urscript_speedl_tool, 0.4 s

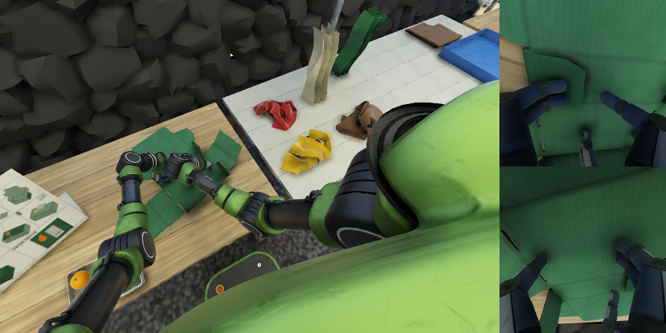R -237 850 434, -16 98 12, -76 -4 -65, 102, tips 0 -63 144, 12 55 146, -12 57 147. L -367 855 452, 9 99 11, 66 -14 74, 44, tips 0 32 130, 12 -29 130, -12 -29 131. Base. Head -29 60. Camera 1669, 0 87 50, 100 0 0

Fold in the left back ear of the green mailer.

speedl(in_tool([0.001, 0.000, -0.001, 0.00, 0.00, 0.00]), a=5) # right
rq_move(79) # right
set_thumb([0.000, 0.000, 0.000]) # right
set_index([0.000, 0.000, 0.000]) # right
set_middle([0.000, 0.000, 0.000]) # right
speedl(in_tool([-0.002, 0.000, 0.003, 0.00, 0.00, 0.00]), a=5) # left
rq_move(160) # left
set_thumb([0.000, 0.000, 0.000]) # left
set_index([0.000, -0.003, 0.001]) # left
set_middle([0.000, -0.007, 0.001]) # left
set_base([0.000, 0.000, 0.002])
set_head([0.00, 0.00])
